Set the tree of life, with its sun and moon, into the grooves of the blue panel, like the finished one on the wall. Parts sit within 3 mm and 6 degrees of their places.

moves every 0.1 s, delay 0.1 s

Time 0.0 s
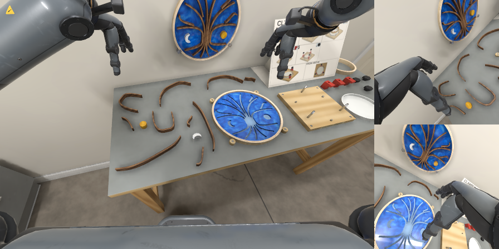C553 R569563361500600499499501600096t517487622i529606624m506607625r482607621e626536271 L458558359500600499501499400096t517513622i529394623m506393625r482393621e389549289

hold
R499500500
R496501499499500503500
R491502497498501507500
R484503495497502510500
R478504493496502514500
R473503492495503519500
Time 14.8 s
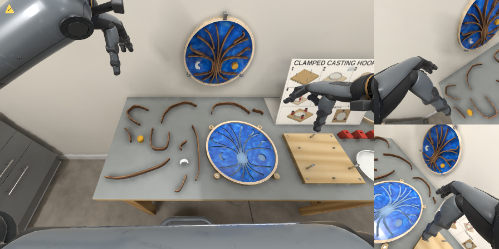C553 R592586331500600500474500596096t517487622i529606623m506607625r487540568e627571229 L458557359500600499501499400096t517513622i529394623m506393625r482393621e389549289

R500505505500502500500t500510502i499491501m500490500
R501511511501504500500t500510501i499489501m500488500
R501517519501506500500t500511501i499488500m500488500
R501524526501509500500t500512500i499488500m500488500
R502531532502511500500t500512500i499489500m500488500
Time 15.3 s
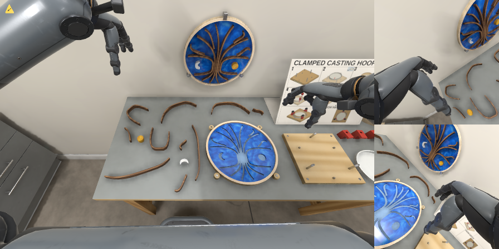C553 R593590336500600500479500598079t517498624i528593625m506594625r487540567e628570232 L458557359500600499501499400096t517513622i529394623m506393625r482393621e389549289

R503535536503512500500t500512500i499488500m500488500
R503536537503513500500t500512500i499489500m500488500
R502535537503513500500t500510500i499488500m500488500
R502535537503513500500t500509500i499488500m500488500
R502536537503513501500t500509500i499488500m500488500
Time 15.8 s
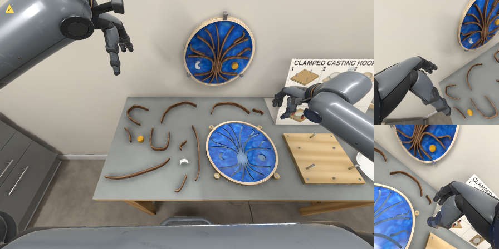C553 R594609355501600503502497600042t517517624i526575625m506575625r487540567e629569246 L458557359500600499501499400096t517513622i529394623m506393625r482393621e389549289

R502537537503513501500t500510500i499494500m500495500
R501535533502511500500t500509500i500496500m500495500
R500532526502509500500t500505499i500495499m500496499r500500499
R500526518502506500500t500501500i500498500m500499500r500500499
R500520509501504500500t500503499i500498499m500499499
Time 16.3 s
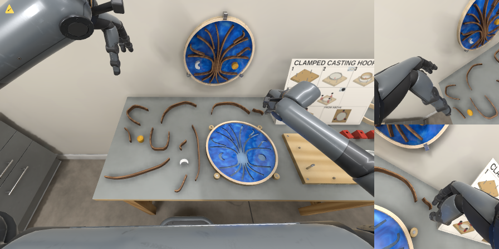C553 R595628373501600506523494597017t517529624i525563625m506563625r487540567e620584261 L458557359500600499501499400096t517513622i529394623m506393625r482393621e389549288

R500513503t500510498i500496499m500496499r500500498
Rt500501500i500501500m500500501r500500501
Rm500501501r500500501
hold
hold
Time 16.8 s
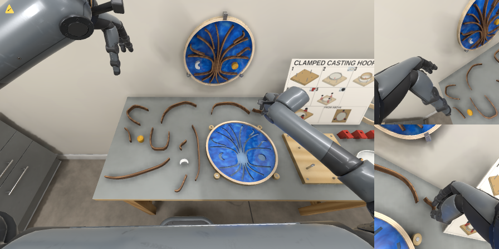C553 R596634376501600507527493596014t517532623i525562624m506563625r487540566e617588263 L458557359500600499501499400096t517513622i529394623m506393625r482393621e389549289

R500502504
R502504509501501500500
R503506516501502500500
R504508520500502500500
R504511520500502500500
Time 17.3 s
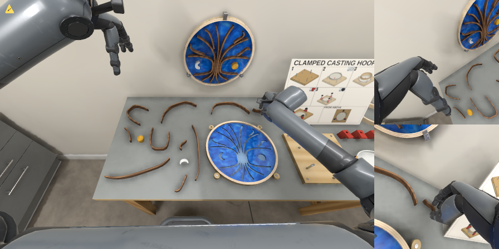C553 R596636380501600508528492596015t517531623i525562624m506563625r487540567e615589266 L458557359500600499501499400096t517513622i529394623m506393625r482393621e389549289

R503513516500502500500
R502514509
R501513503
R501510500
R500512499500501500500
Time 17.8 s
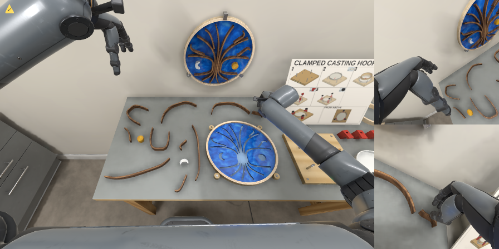C553 R598641388501600508530492595014t517532623i525562624m506563625r487540567e611591272 L458557359500600499501499400096t517513622i529394623m506393625r482393621e389549289

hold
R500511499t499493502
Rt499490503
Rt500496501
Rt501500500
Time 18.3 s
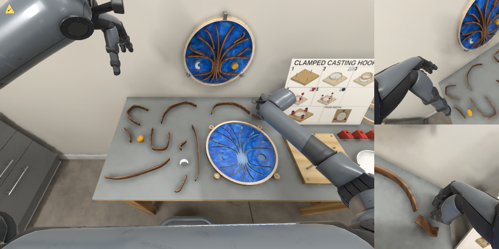C553 R598645387501600507531493595016t516530624i525562624m506563625r487540567e610593272 L458557359500600499501499400096t517513622i529394623m506393625r482393621e389549288

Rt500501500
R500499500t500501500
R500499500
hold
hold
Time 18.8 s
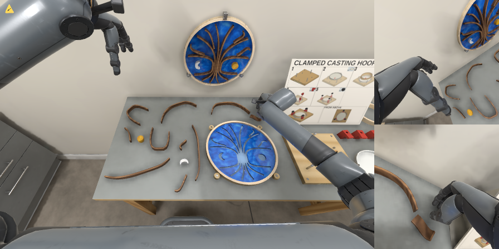C553 R598644387501600508531492595016t517531624i525562624m506563625r487540567e610593272 L458557359500600499501499400096t517513622i529394623m506393625r482393621e389549288

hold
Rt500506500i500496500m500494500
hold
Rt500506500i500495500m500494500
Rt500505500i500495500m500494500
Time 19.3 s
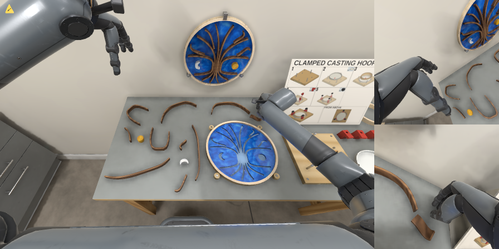C553 R598644387501600508531492595006t517536624i525559625m506558625r487540567e610593272 L458557359500600499501499400096t517513622i529394623m506393625r482393621e389549289

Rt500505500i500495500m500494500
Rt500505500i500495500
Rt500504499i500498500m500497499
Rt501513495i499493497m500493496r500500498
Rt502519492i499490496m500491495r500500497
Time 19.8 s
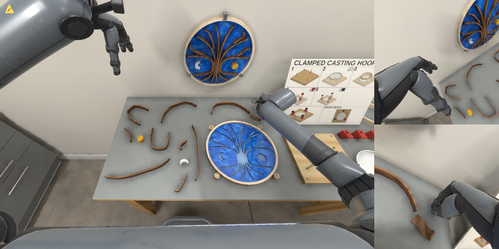C553 R598644387501600508531492595000t517541624i524554625m506551625r487540567e610593272 L458557359500600499501499400096t517513622i529394623m506393625r482393621e389549289

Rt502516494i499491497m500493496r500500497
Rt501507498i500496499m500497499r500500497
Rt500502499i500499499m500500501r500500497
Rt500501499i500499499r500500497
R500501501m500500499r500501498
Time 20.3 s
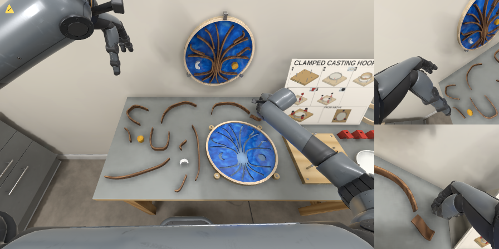C553 R598644387501600508531492595000t516543623i524553625m506551625r487540562e610593272 L458557359500600499501499400096t517513622i529394623m506393625r482393621e389549289

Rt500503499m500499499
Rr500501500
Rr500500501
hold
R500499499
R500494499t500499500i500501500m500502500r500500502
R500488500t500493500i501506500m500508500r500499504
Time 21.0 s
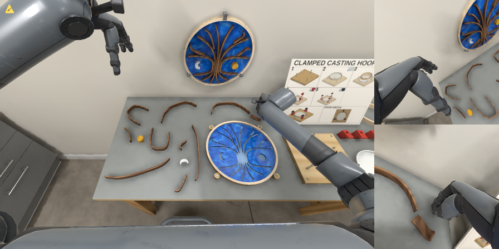C553 R598644387501600507531492595000t516542623i524554624m506551624r487541561e610593272 L458557359500600499501499400096t517513622i529394623m506393625r482393621e389549289

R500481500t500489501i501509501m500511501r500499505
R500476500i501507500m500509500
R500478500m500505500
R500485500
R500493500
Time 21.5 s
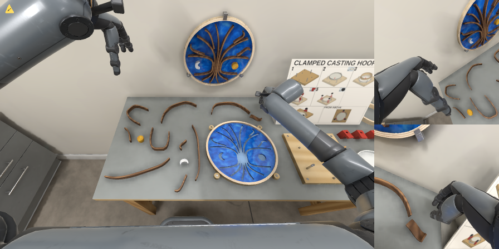C553 R598634387501600508531492595014t516532624i525562624m506562624r487540566e612590272 L458557359500600499501499400096t517513622i529394623m506393625r482393621e389549289

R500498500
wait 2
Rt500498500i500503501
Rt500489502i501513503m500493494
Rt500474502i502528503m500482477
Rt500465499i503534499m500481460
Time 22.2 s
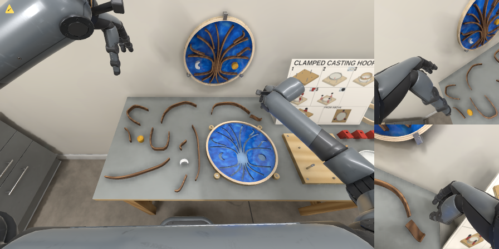C553 R598633387501600508531492595023t516525625i526571627m506558620r487540566e612589272 L458557359500600499501499400096t517513622i529394623m506393625r482393621e389549289

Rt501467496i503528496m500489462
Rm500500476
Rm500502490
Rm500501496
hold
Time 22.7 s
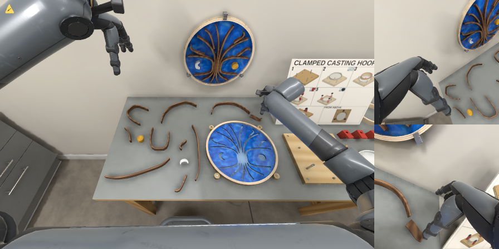C553 R598633387501600507531492595071t517487622i529605624m506544575r487540566e612589272 L458557359500600499501499400096t517513622i529394623m506393625r482393621e389549289

Ri500499500
R500500498500502500500t500505502i500494501
R500499495499505500500t500511502i499489501
R499499489499510501500t500511501i499486498
R498500483498516502500t500511501i499488495e499505494
R497500477497521502500i499489488e497507494
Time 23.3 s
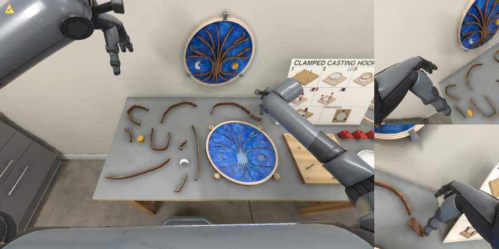C553 R598633383501600506542494591054t517497624i528590624m506544575r487540566e612590271 L458557359500600499501499400096t517513622i529394623m506393625r482393621e389549288

R498501473497525502500i499488486e494510495
R498507476497523501500t499502496i499489490e492511496
R498518482497517501500t500506491i499490495e491511498
R499521490498510500500t500510485i500497499
R500517496499504500500t500511486i499496500
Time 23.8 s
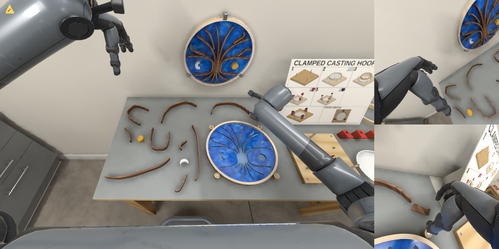C553 R596638372499600501573500568034t517508619i526572609m506544575r487540566e609596268 L458557359500600499501499400096t517513622i529394623m506393625r482393621e389549289

R500510499t500510491i500498500
Rt500507498i500499500
Rt500504499i499494498m500500499r500500499
Rt500501500i500499500m500500499r500500501
Rt500501499m500500501
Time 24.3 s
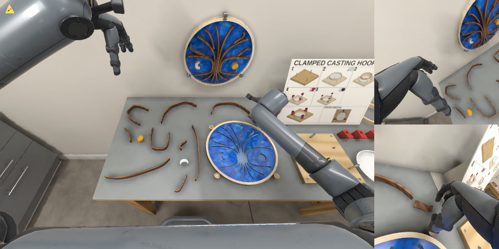C553 R596641371499600501574500567019t517520608i526567608m506544575r487540566e608597268 L458557359500600499501499400096t517513622i529394623m506393625r482393621e389549289

R498501502t500505499i500498499m500500499r500500499
R496503505t500501500i500501500m500500501r500501500
R493507508t500501500
R492512511i500503501r500500501
R493515509500500499500
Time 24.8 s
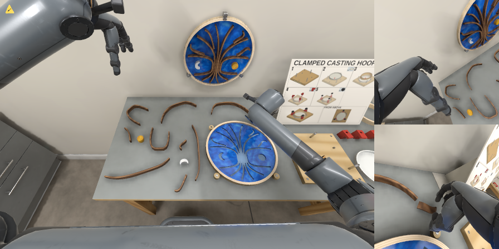C553 R594644374499600501574500567017t517522607i526569608m506544575r487541567e606598270 L458557359500600499501499400096t517513622i529394623m506393625r482393621e389549289

R496515504
R499511500500500500500
R500508499
hold
R500502500
